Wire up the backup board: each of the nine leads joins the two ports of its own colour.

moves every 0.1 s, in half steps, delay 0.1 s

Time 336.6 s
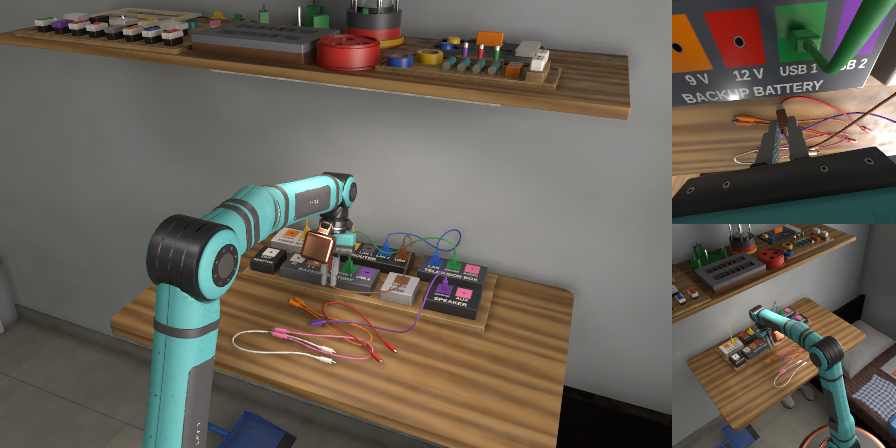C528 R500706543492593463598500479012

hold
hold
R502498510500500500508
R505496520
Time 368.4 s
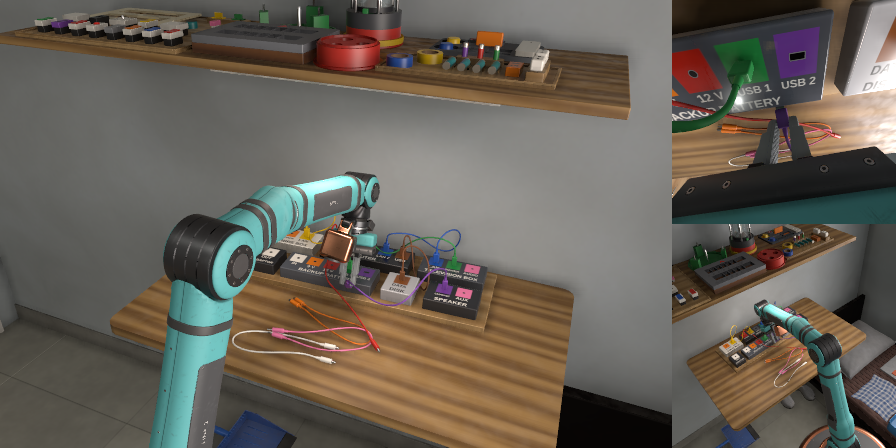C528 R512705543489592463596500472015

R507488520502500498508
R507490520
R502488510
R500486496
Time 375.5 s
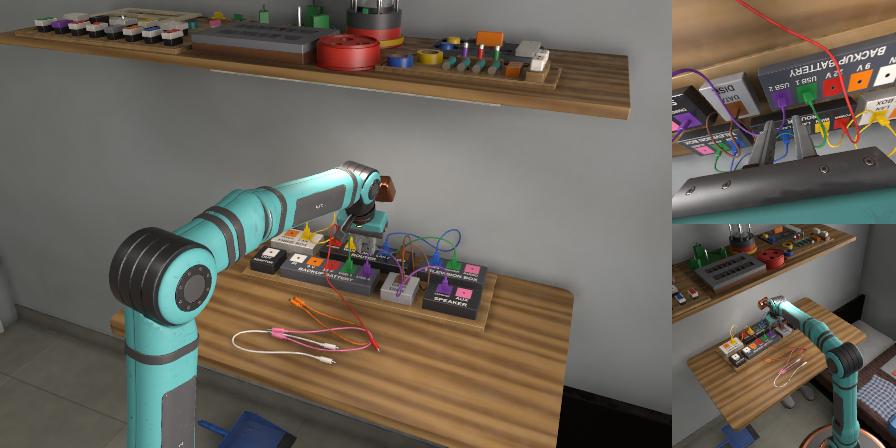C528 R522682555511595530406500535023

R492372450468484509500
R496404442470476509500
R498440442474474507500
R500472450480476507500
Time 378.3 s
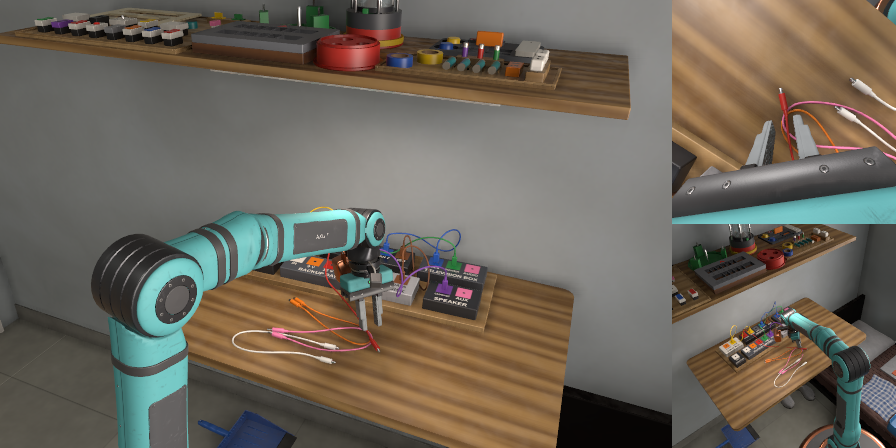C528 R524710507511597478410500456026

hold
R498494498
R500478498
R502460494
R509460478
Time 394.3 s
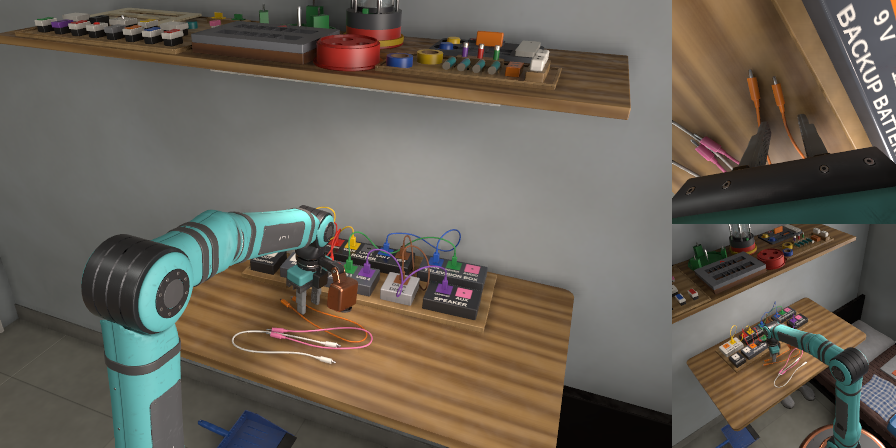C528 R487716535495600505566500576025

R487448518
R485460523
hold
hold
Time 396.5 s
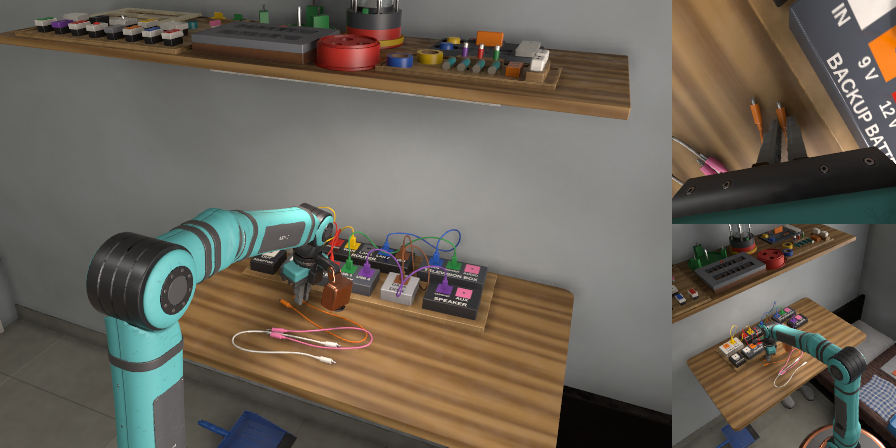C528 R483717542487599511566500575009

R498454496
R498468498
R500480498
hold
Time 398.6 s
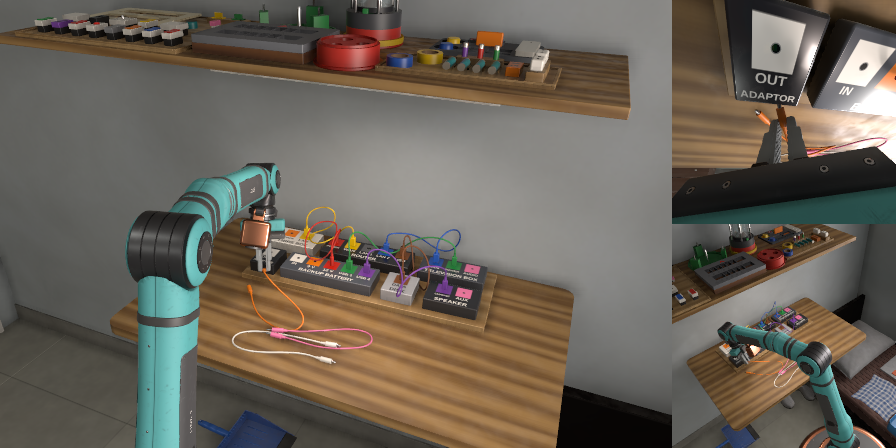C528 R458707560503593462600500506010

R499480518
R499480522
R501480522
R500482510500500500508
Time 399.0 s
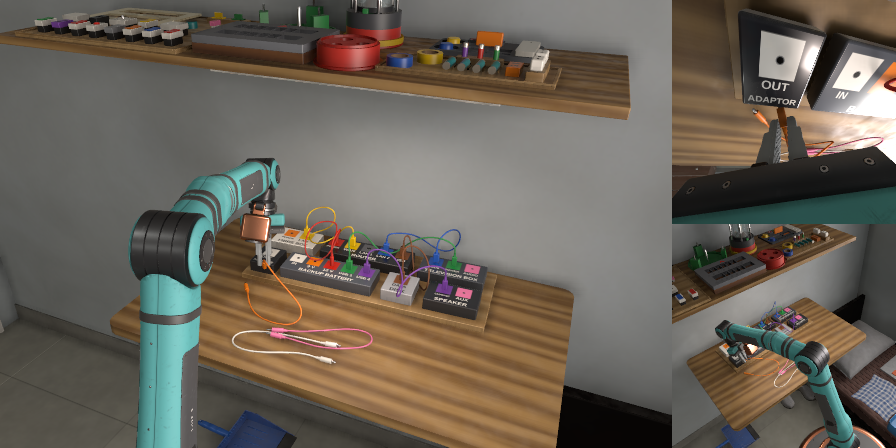C528 R458704564503592462600500506010

R502482496
R502470488
R502460488
R500464492
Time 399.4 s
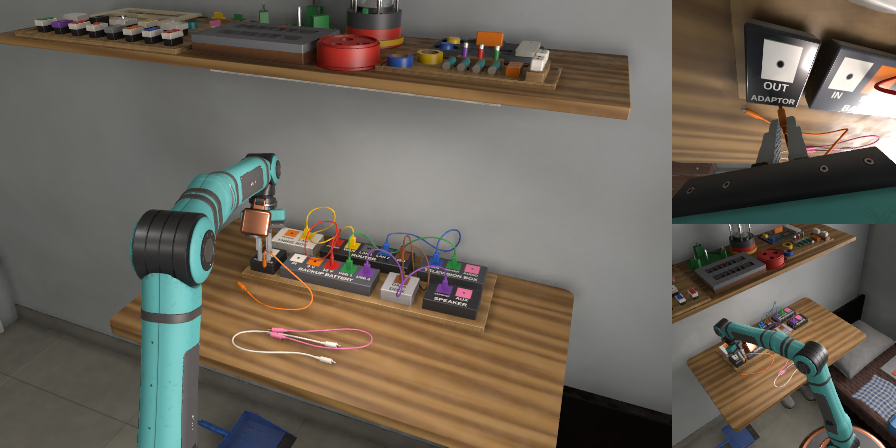C528 R458701564503592462600500506010

R500478496
hold
hold
hold
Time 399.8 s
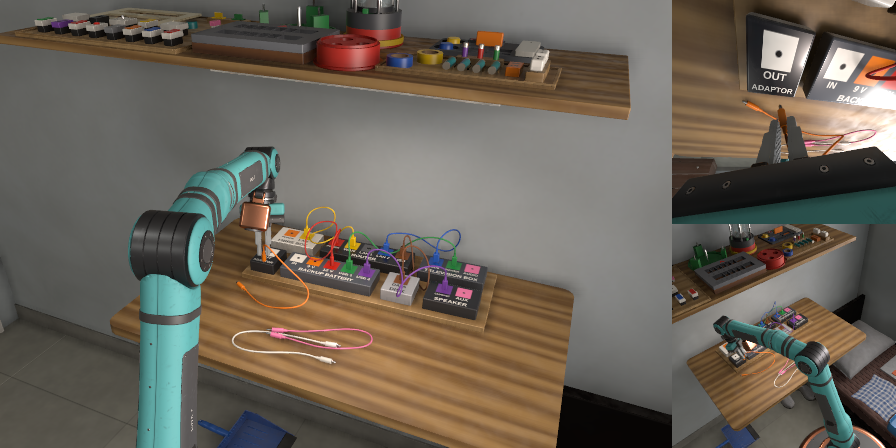C528 R458698564503592462600500506010

hold
hold
hold
R504482504498488500490
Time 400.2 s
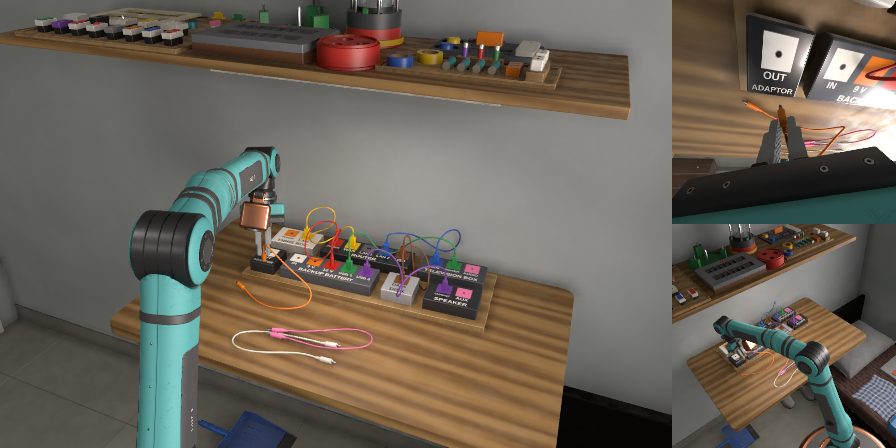C528 R458698564503592462600500506010

R506464514494476500500
R513436532490454498500
R518420549486438496500
R525422575484426493500
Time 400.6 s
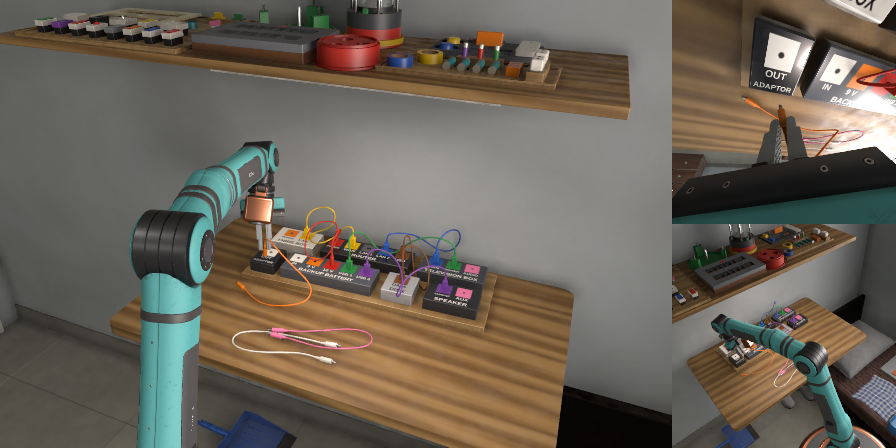C528 R459693566507591460598500518009

R531440597482424491500
R538468619484430489500
R543490631486436486500
R543508633488442486500
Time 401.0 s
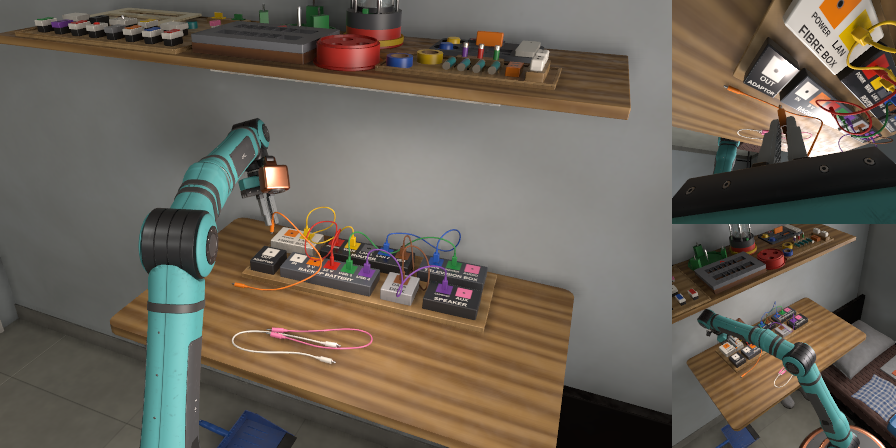C528 R463683581527587458583501556009

R540520625490448486500
R534540603494460490500
R525558579496472492500
R518564549
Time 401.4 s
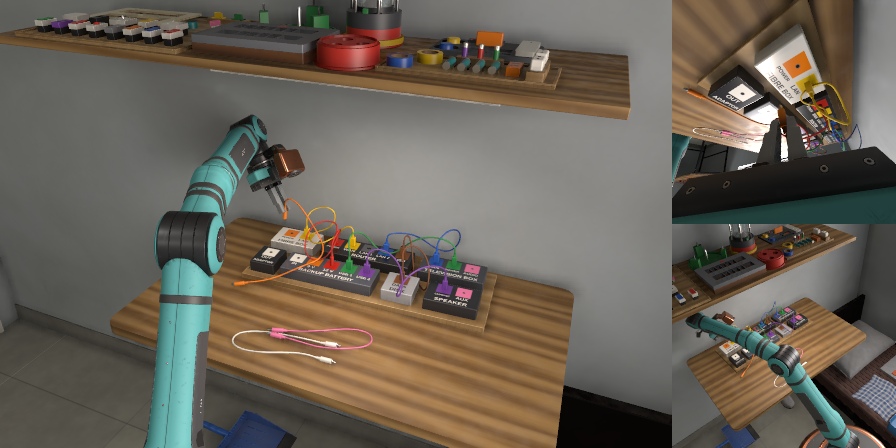C528 R470685602545582464563500578009

R511556532
R506534514
R502516506
hold
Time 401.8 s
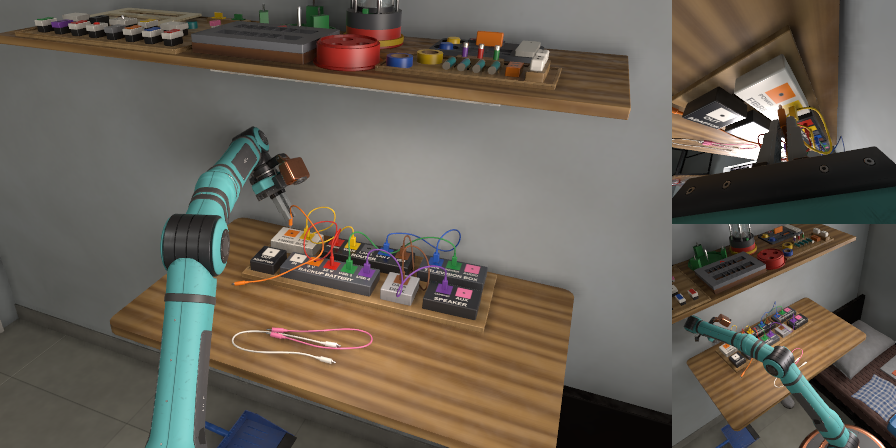C528 R472695609549580466558500582009

R500498498
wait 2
R504508496
R504516496
R504520498
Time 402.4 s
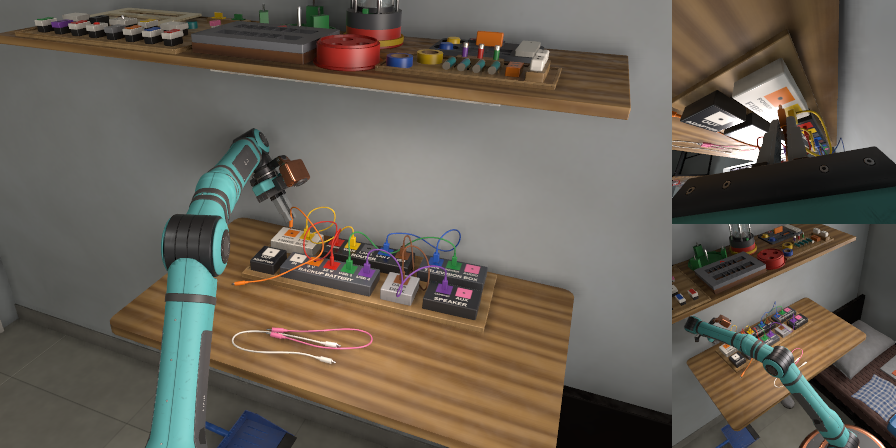C528 R473697609548581466558500582009

R502518498
R502518498
R502520496502500502500
R504526494
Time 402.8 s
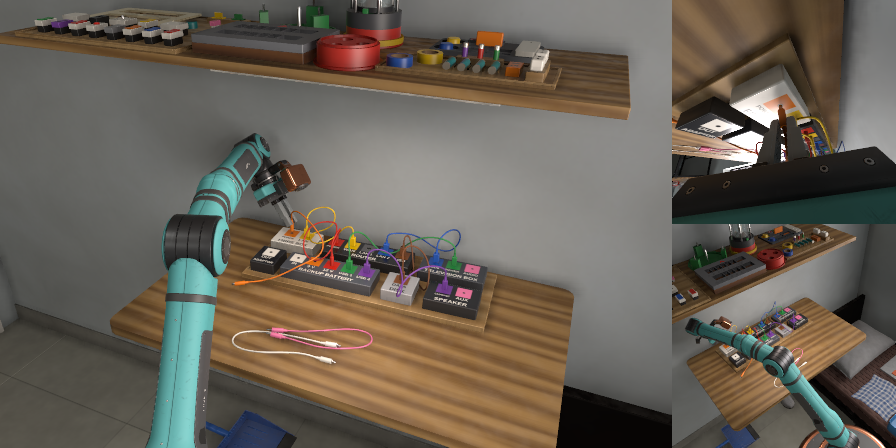C528 R473700609549580466558500582009

R506532494502500504500
R506530496502500504500
R504520496
R502508498500500502500
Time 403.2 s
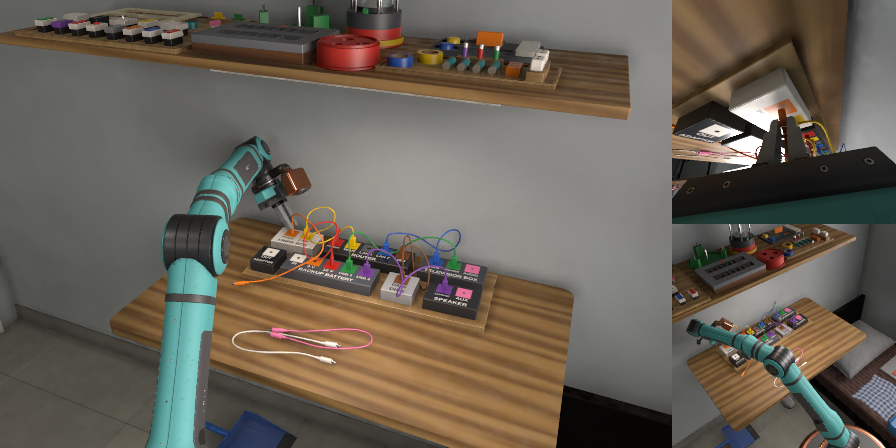C528 R473702609548581467558499582009

R500496500498500500500
R500494500498500498500
hold
hold
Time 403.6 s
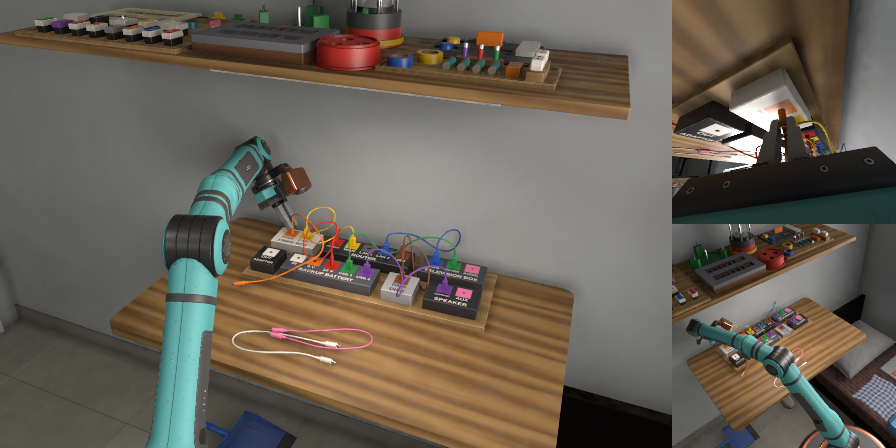C528 R473702609548580465558501582009

R500494498
hold
hold
R500494498500500500510
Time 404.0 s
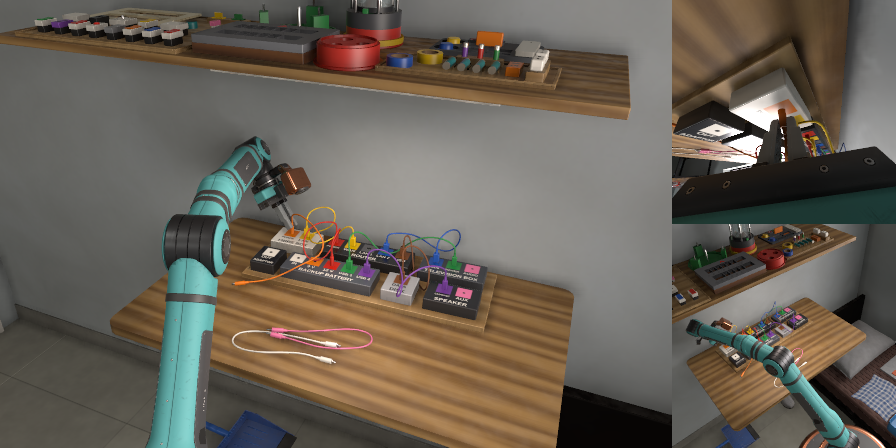C528 R473702609548580466558500582009

R500494498500500500509
hold
hold
R498484500
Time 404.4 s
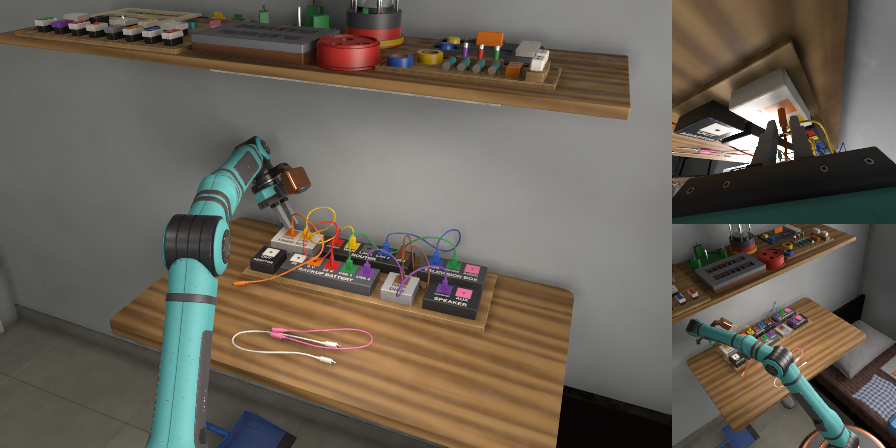C528 R473702609548580465558500582018

R492462504502500500500
R484428509506500506500
R478392511513500516500
R476366511519500525500
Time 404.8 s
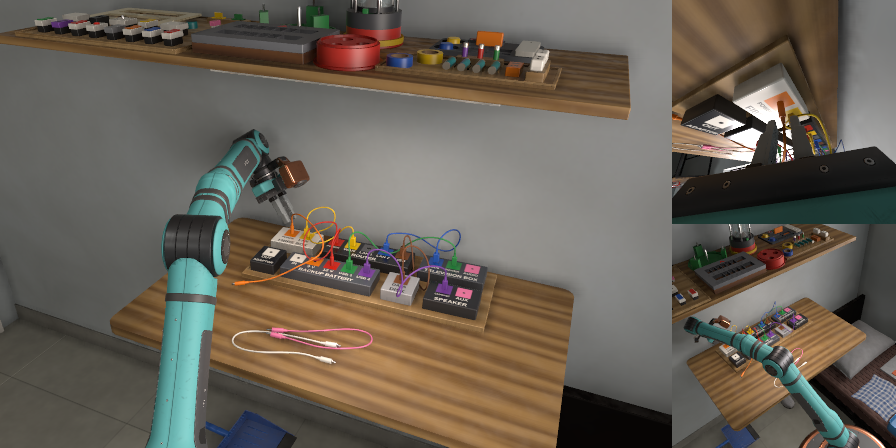C528 R471695610547582467558500582018

R478352511523498533500
R478364499523494535507
R475394477523488535500
R474438445519480533500
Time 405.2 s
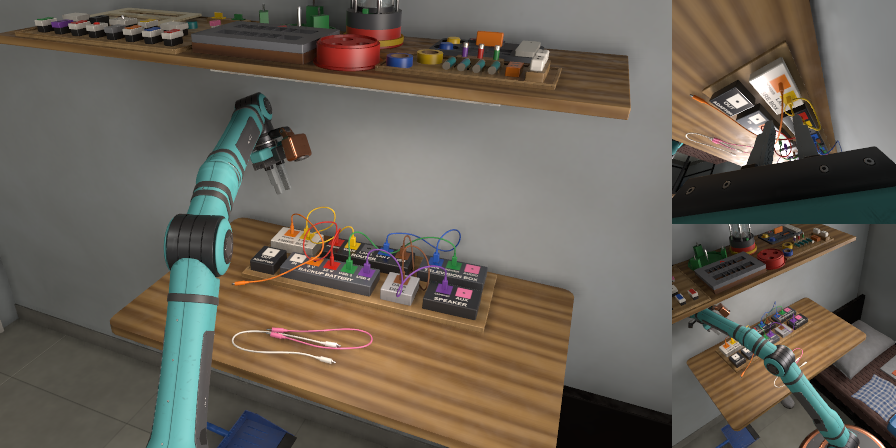C528 R468673612532592478556500583025

R473484415517472529500
R472518393515464528500
R470542375513458528500
R467552361513456530500
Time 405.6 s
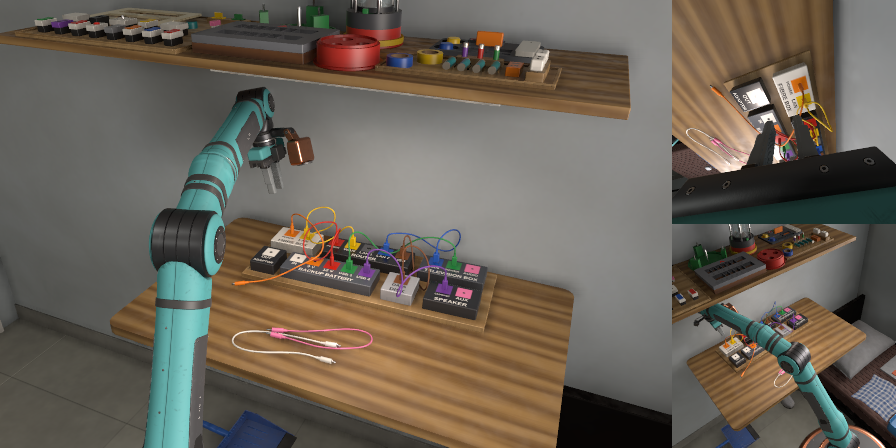C528 R462671596517598493539500592025

R467558355511454534500
R469556359509456536500
R472550381507460534500
R479540407505470530500
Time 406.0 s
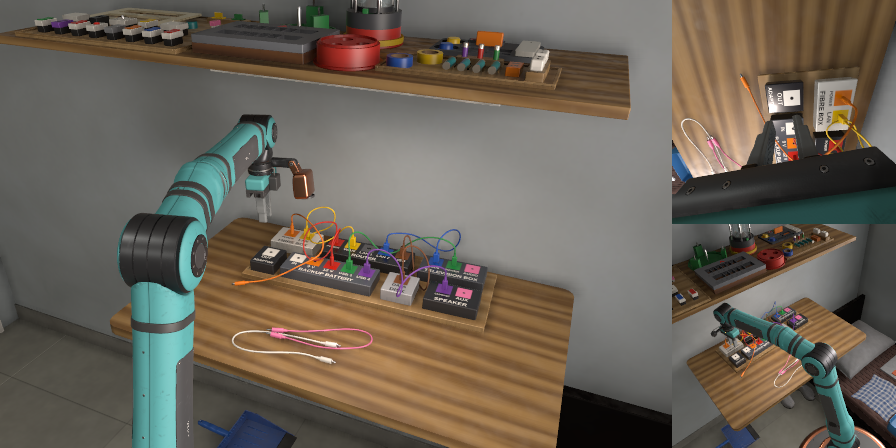C528 R458680576501600500517500598025

R486528436503480524500
R490522456501486520500
R489536458501486522500
R480560457501486524500
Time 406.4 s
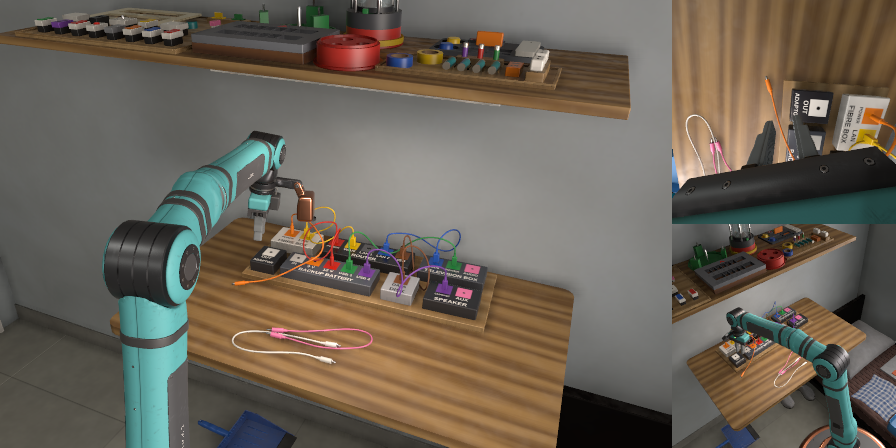C528 R455686565485599501504500600025

R473594461501488520500
R469612473
R472608487498496506500
R478584493
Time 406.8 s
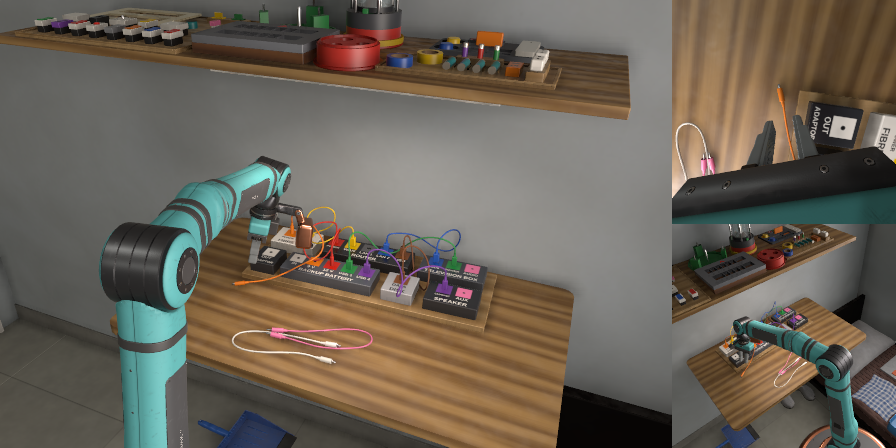C528 R450703560476597500499500600025

R488546494
R494518496
hold
hold
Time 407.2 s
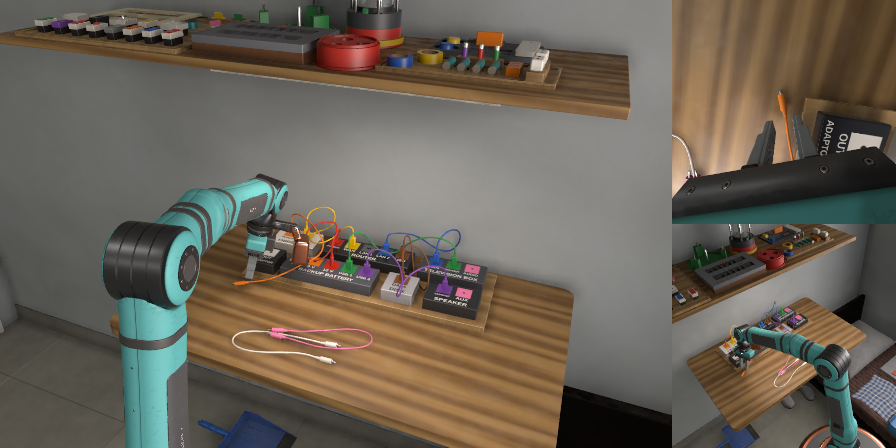C528 R448709560476597499498500600025

R498500498
R486512500
R474526501
R472538501
R478540499
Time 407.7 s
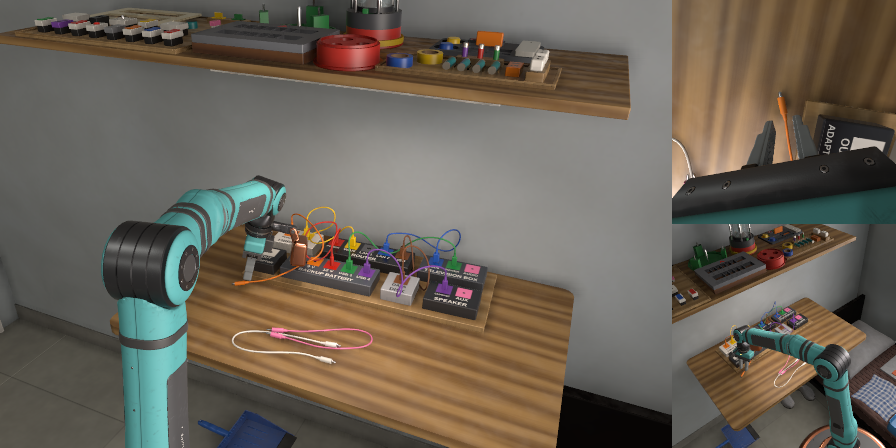C528 R447711560476597499498500600025

R488532498
R494518498
hold
hold
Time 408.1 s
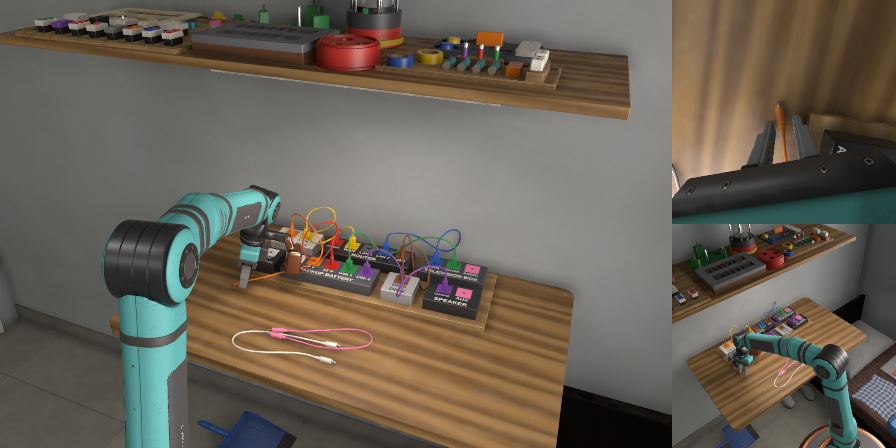C528 R444717560476597499498500600025

hold
R500498498500500502475
hold
hold
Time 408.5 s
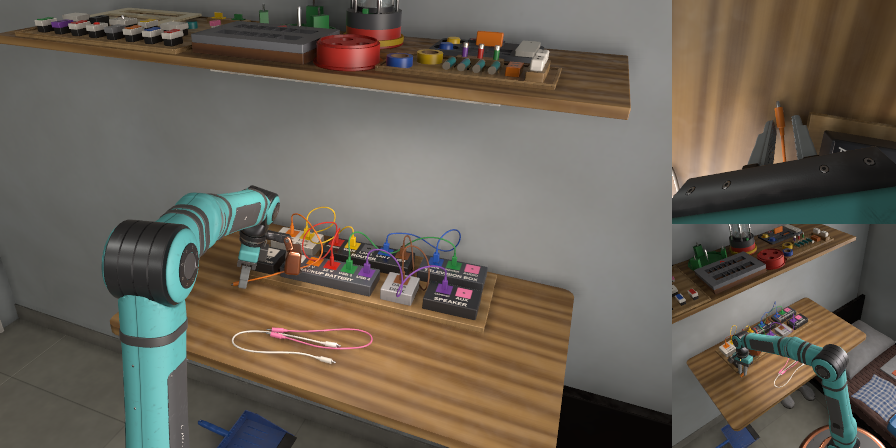C528 R444717560476597499498500600010

hold
R500490498
R500472498
R500458496
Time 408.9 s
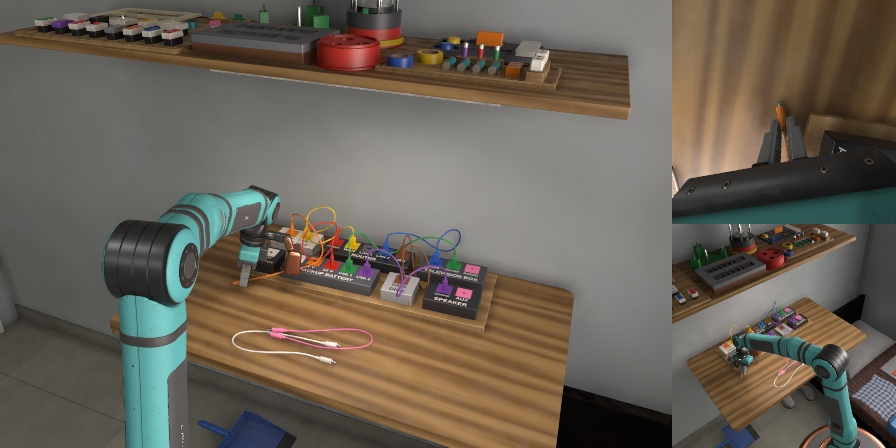C528 R443717560476597499498500600009

R500450496502500500500
R500458496
hold
hold
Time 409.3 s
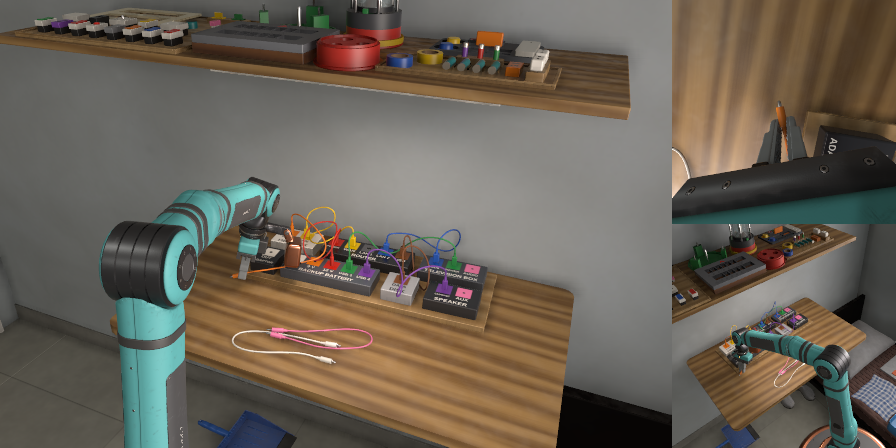C528 R443710560476597500498500600009

hold
hold
R508482494500512494506
R520466489500524488500
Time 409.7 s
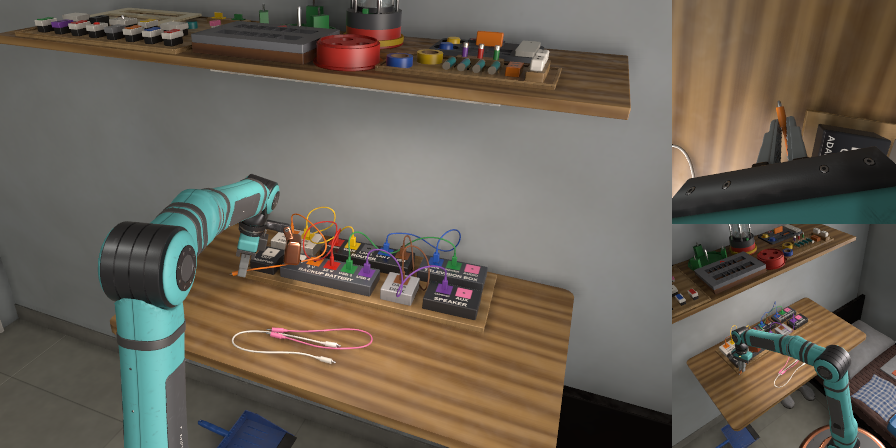C528 R444709560476597500499500600009

R537448481497548478500
R553442472495566470500
R563448468491584468500
R569458466487592470500
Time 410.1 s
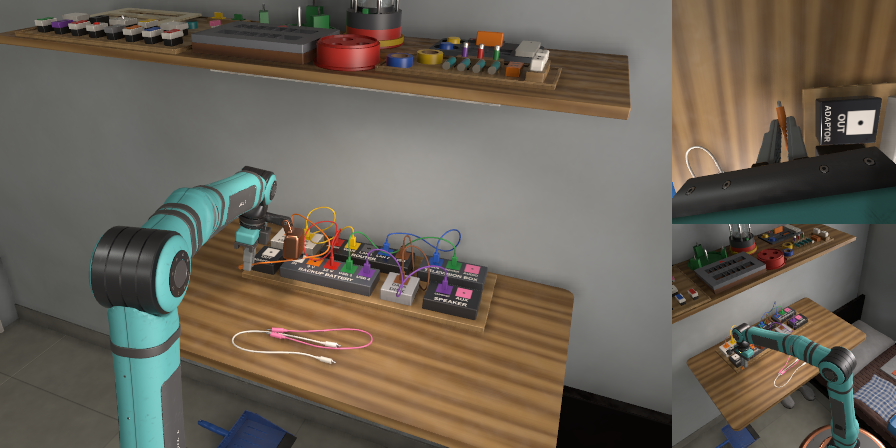C528 R449702557488599503526500597009

R571474464485596474500
R573484463481596477500
R575490461479598481500
R575494463477598483500
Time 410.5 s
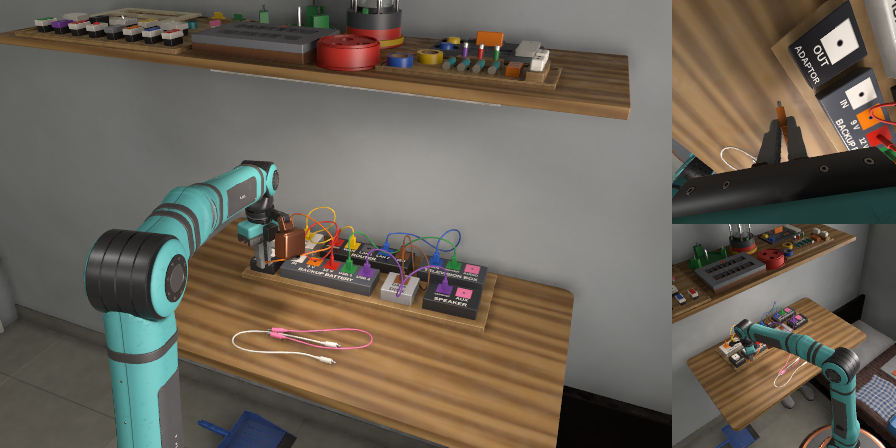C528 R462698551504600495577500564009

R573498465476598487500
R571506470472594489500
R565518484468586493500
R556530500466572495500
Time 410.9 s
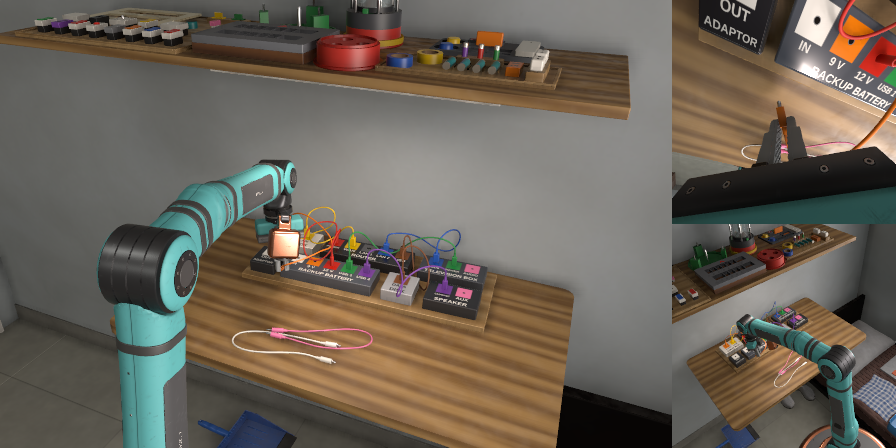C528 R474698546503597478599500515009

R539540517468548497500
R521538523476526499500
R509526518486510500500
hold
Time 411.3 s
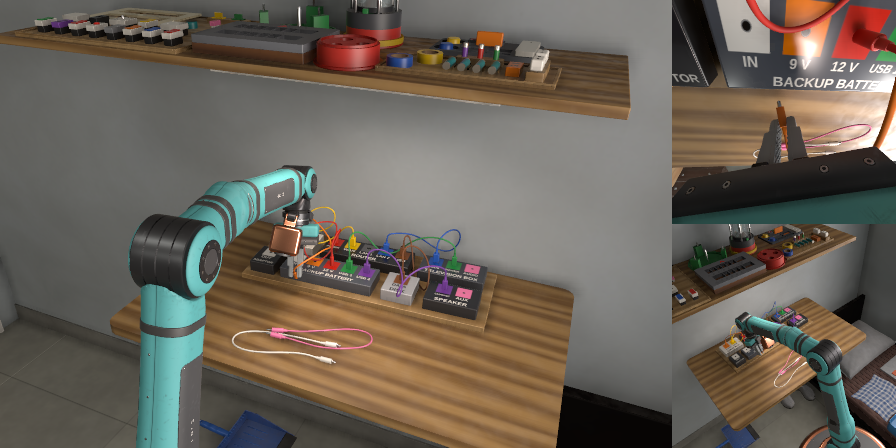C528 R479705550497593463600500493009

hold
R500498498
hold
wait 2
R500496508500500500508
